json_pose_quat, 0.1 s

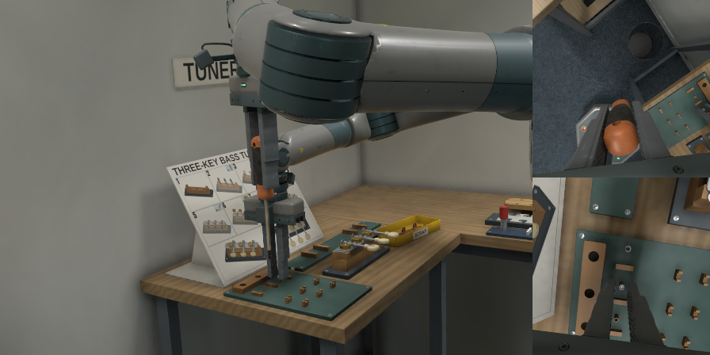R 630 81 33, 0 -1 -100, -99 14 0, 18. L 503 350 300, -1 0 -100, 80 -59 0, 33. Base. Camera 67 1153 475, 47 -86 -19, -88 -46 -6
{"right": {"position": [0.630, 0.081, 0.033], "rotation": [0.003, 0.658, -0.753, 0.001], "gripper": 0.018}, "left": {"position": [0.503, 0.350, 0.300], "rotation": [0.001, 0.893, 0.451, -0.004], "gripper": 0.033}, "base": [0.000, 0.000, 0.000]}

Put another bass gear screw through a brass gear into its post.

{"right": {"position": [0.630, 0.081, 0.031]}, "left": {"position": [0.502, 0.350, 0.300], "gripper": 0.023}}
